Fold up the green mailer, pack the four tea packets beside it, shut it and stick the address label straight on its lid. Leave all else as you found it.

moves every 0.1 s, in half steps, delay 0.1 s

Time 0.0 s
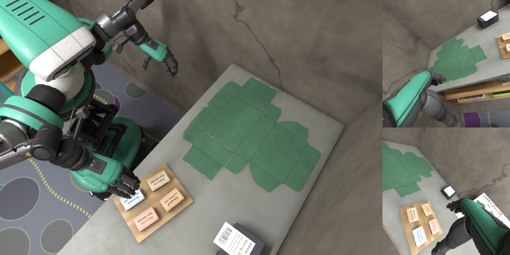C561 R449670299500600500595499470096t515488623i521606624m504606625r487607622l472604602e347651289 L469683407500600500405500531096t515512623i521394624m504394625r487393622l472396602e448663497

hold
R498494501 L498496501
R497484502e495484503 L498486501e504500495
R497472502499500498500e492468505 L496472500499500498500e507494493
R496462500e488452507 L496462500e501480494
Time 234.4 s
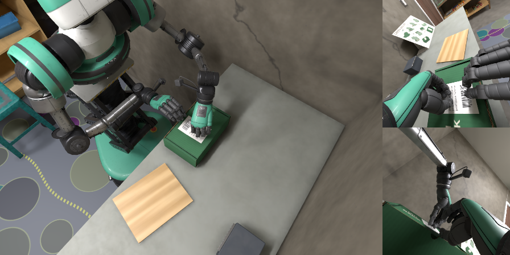C561 R490714375568541439532409475021t514529624i521565626m504565625r488565621l473568609e386722353 L506717363501600503521497598006t516465624i521444624m504443624r488441622l473439609e501700461

Lt498499500i501492503
Li501492503m500495502
Li501491503m500495503
hold
Lt499500500i501490503
hold
R503502498 Li500489503m500495503
R505502496 Lt501501500
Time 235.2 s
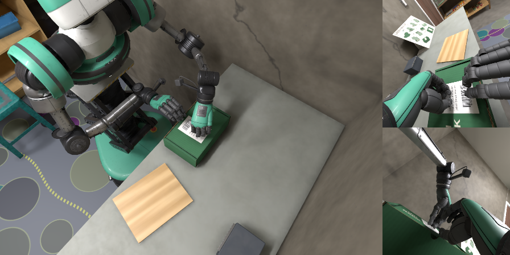C561 R490714375568541439532409475021t515529624i521565626m504565625r488565621l473568609e386722353 L506717363501600502521497598006t514464624i521444625m504442625r488441622l473439609e501700461

Li500488503m500494503
hold
R502502499 Li500487503
R499500498t500498500i500501500m500502501r500502500l500501500
R482494496e489496488 Li500486503m499494503
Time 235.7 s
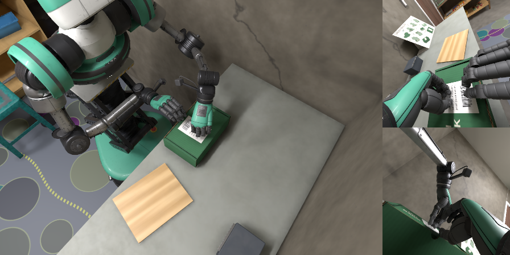C561 R490714375568541439532409475021t515529624i521565626m504565625r488565621l473568609e386722353 L506717363502600502522497598007t515465624i521444625m504442625r488441622l473439609e501700461

R464488492t500498500i500502500l500502500e476494481
R454482485t500496500i500504500m500503500r500503500l500503500e466494478 L502518499
R456482478501502502500t500498500i500502500m500502500r500501500l500502500e464494479 L502514499i501486503
R467484470504506502500t500495500i500505500m501505500r500505500l500505500e471492482 L502500499i501486503
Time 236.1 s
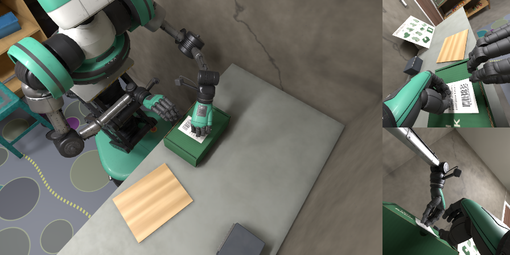C561 R482711373568541439533409475027t515526625i521568626m503567626r488568621l473570609e381721349 L506717363501600503522497598008t515465624i521443625m504441625r488441622l473439609e501700461

R478486461505508504500t500499500i500501500m501502500r500501500l500502500 L500484500i501486502
R483488460505508504500t501494500i500506500m500506500r500507500l500506500 L486480508i501491501
R484488462505508504500t501499500i500501500m500501500r500501500l500501500 L473484518i500506499m501503499
R482486463505508504500t500493500i500506500m500506500r500506500l500506500 L473500521i499511498m501505498
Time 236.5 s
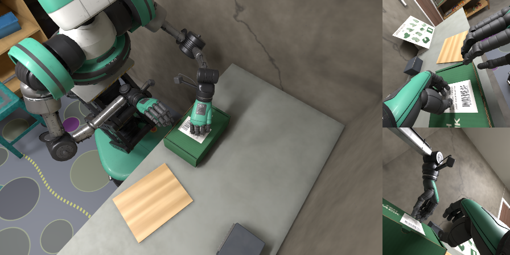C561 R477708365564545437533411470035t515522625i521572626m504572626r488573621l473575609e375719345 L504714364501600504522496598017t515465624i522429628m503436628r488441622l473439609e501699461

R484486462505508504500t500499500i500501500m500501500r500501500l500501500 L481514514i499511498
R485488461505508504500t500493500i500506500m500506500r500506500l500506500 L490526507m500502498
R485488461505508504500t500499500i500501500m500501500r500501500l500501500 L497528502i500503499m500501499
R483488460505508504500t500494500i500506500m500506500r500506500l500505500e488488481 L500518500
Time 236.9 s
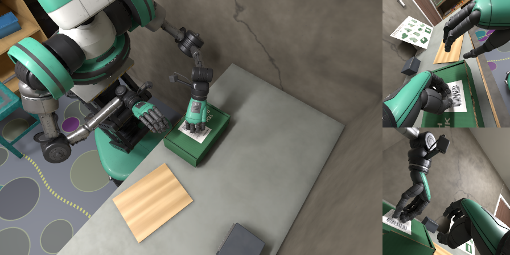C561 R473705356559549436534413464044t515517625i521576626m504576626r488577621l473579609e372717343 L501717367501600503521496598009t515465624i521441625m504442625r488441622l473439609e500701464

R484488462505508504500t500499500i500501500m500501500r500501500l500501500e491488482 L500510503
R489490468504508502500t500494500i500506500m500506500r500506500l500504500 L500496503
R493494478503506500500t500493500i500506500m500506500r500506500l500504500 L498482504
R496498491 L486476511i500499501
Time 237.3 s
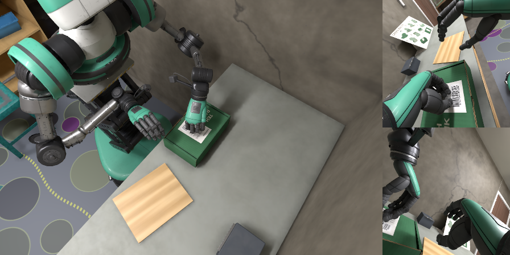C561 R470703349554553435533415459053t515513625i521581626m504581626r487581621l473583609e369715339 L501716367501600504521496598008t515465624i521442625m504442625r488441622l473439609e500702464

L473486521
R498498501500500500500l500502500 L474506519
L486520511i500501500
Rl500502500 L495528504
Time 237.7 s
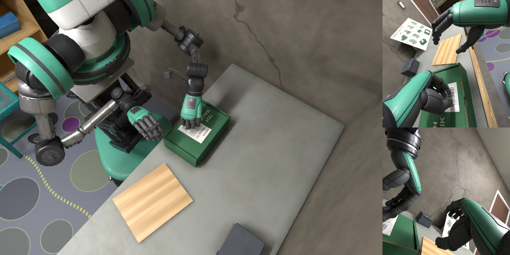C561 R469703348554553435533415459062t515508625i521585626m504585626r487585621l473586609e368715339 L496715371501600504521496598009t515465624i521441626m504442625r488441622l473439609e500702467

L500528500
L501522502
Li500498500
Li500497501
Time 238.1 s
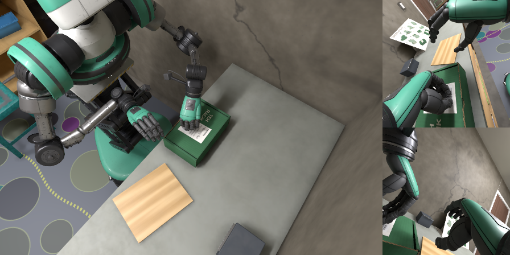C561 R469703348554553434533415459062t515508625i521585626m504585626r487585621l473588609e368714339 L496717370501600502521498598006t515465624i521444625m504443625r488441622l473439609e498703468

Li501496501m500498501
L502516503
L502500503i501496501
L504478505t500502500i500494501m500496501r500498500l499498500
L506458505500498503500i500495501
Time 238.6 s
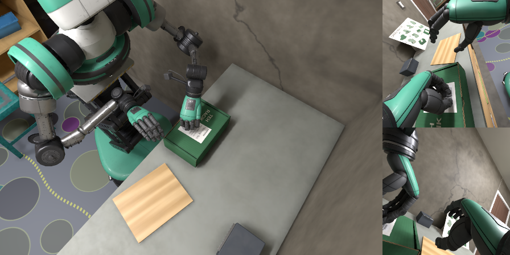C561 R470703348554553435533415459062t515508625i521585626m504585626r487585621l473588609e368715339 L496717371501600504521496598009t515465624i521441625m504441625r488441622l473439609e499703468

L512448506498494504500t500503500m500497500r500497500l500497500
L520460510498492504500t500503500i500499500m500498500r500497500l500497500
L527472512496492505500t500503500i500499500m500498500r500497500l500497500
L531480514495490506500t500504500i500497500m500496500r500495500l500496500
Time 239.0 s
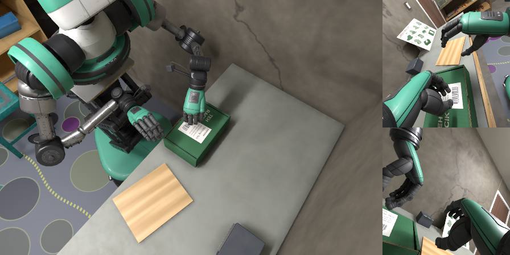C561 R470703348554553435533415459062t515508625i521585626m504585626r487585621l473588609e369715339 L499708372498600502517498598015t515468624i521437626m504438625r488438622l473436609e501700467

L529482515495490506500t500502500i500498500m500498500r500498500l500498500
L528484514495490506500t500505500i500495500m500495500r500495500l500495500
L528482514495490506500t500502500i500498500m500499500r500498500l500498500
L529482515496490508500t500506500i500494500m500494500r500494500l500494500
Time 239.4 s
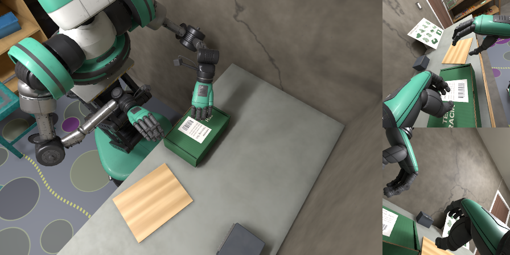C561 R470703348554553435533415459062t515508625i521585626m504585626r487585621l473588609e368715339 L505704375493600498510503599023t515472624i521434626m504434625r488433622l473431609e502699471

L529484515496490508500t500502500i500499500m500499500r500499500l500498500
L529484515495488506500t500507500i500494500m500493500r500494500l500493500
L529484515495488506500t500502500i500499500m500499500r500499500l500499500
L528482514495490506500t500507500i500493500m500493500r500493500l500494500
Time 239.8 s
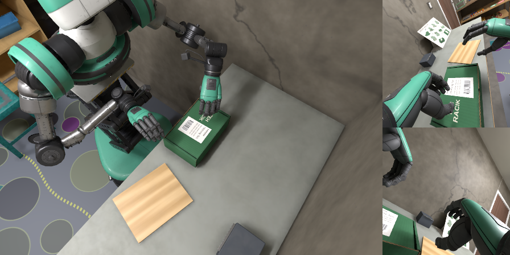C561 R470703348554553435533415459062t515508625i521585626m504585626r487585621l473588609e368715339 L512700378488599493501507600033t515477624i521429626m504429626r487429622l473426609e502699474

L528482514495490506500t500501500i500499500m500499500r500499500l500499500
L528482514496490508500t500506500i500494500m500494500r500493500l500493500
L529484515498490507500t501501500i500499500m500499500r500499500l500499500
L529484515496490505500t501507500i500493500m500494500r500494500l500494500
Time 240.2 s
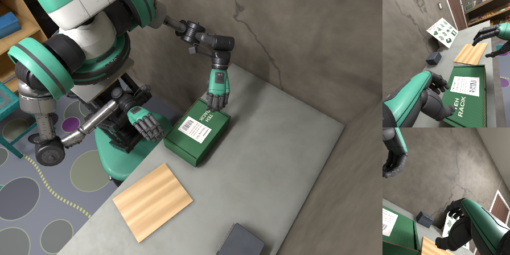C561 R470703348554553435533415459062t515508625i521585626m504585626r487585621l473588609e368715339 L518696381483598489493510599042t514482624i521425626m504424626r487424622l473421609e502698476

L528482514495490506500t500501500i500499500m500499500r500499500l500499500
L528482514495490506500t500507500i500494500m500494500r500494500l500494500
L526484515495490506500t500507500i500493500m500493500r500493500l500495500
L516490508
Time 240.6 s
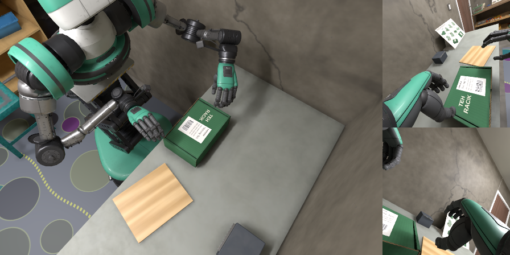C561 R470703348554553435533415459062t515508625i521585626m504585626r487585621l473588609e368715339 L524693384480597484485513598051t515486624i521420626m504420626r487419622l473417609e503697478

Ll500498500
L500500500l500498500
hold
R500498497
R502494483
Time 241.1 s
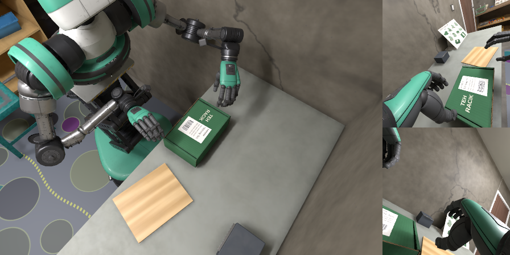C561 R470703348554553435533415459062t515508625i521585626m504585626r487585621l473588609e368715339 L525692385479596483484514598062t515492624i521414626m504415626r487414622l473412609e503696479

R502488466
R503484450
R504480439
R503478435
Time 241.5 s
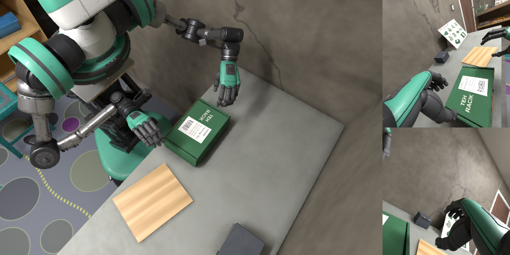C561 R470700340554553435533415459062t515508625i521585626m504585626r487585621l473588609e367712335 L525692385479596483484514598062t515492624i521414626m504415626r487414622l473412609e503696479

R505478436
R505482446
R503486458
R499490476
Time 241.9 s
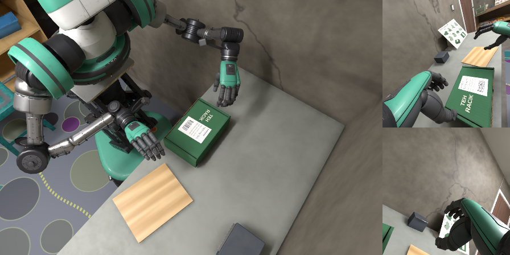C561 R471696327554553435534415459062t515508625i521585626m504585626r487585621l473588609e363705328 L525692385479596483484514598062t515492624i521414626m504415626r487414622l473412609e503696479

R500496493
hold
hold
hold
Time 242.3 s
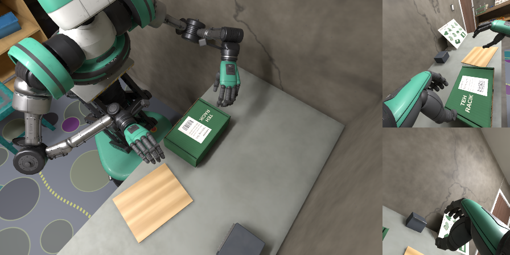C561 R471695325554553435533415459062t515508625i521585626m504585626r487585621l473588609e362703327 L525692385479596483484514598062t515492624i521414626m504415626r487414622l473412609e503696479

hold
R498500501
R497498502
hold
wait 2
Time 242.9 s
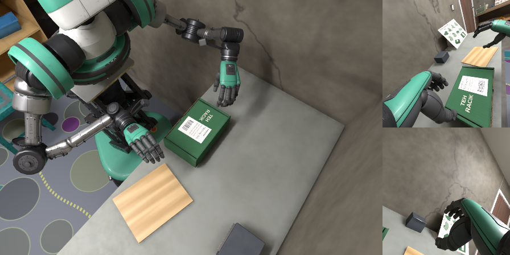C561 R471695326554553434533415459062t515508625i521585626m504585626r487585621l473588609e362703327 L525692385479596483484514598062t515492624i521414626m504415626r487414622l473412609e503696479

hold
R500500500
hold
hold
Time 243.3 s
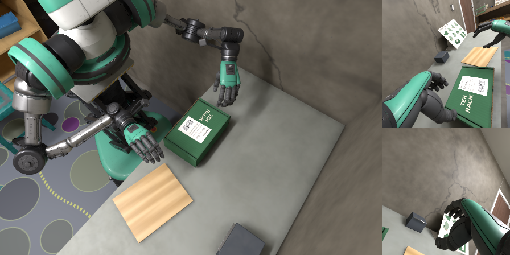C561 R471695325554553434533415459062t515508625i521585626m504585626r487585621l473588609e362703327 L525692385479596483484514598062t515492624i521414626m504415626r487414622l473412609e503696479

hold
hold
hold
hold
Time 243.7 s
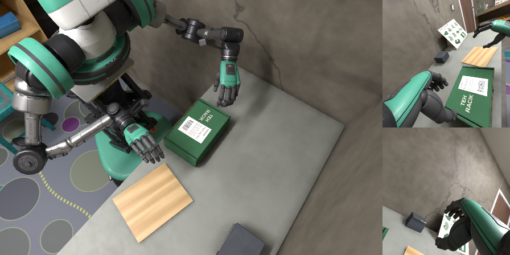C561 R471695325554553434533415459062t515508625i521585626m504585626r487585621l473588609e362703327 L525692385479596483484514598062t515492624i521414626m504415626r487414622l473412609e503696479

done
